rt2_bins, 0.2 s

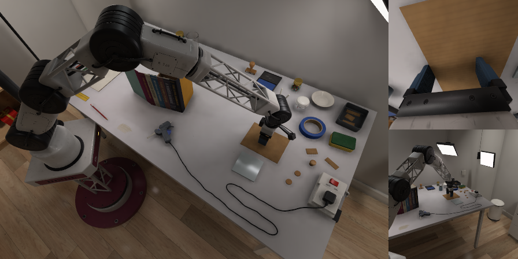R 1060 -140 15, -2 -3 -100, -68 -73 3, 87. Camera 710 -614 903, 1 54 -84, 99 -15 -8

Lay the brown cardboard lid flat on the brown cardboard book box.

0 116 128 128 130 128 132 18
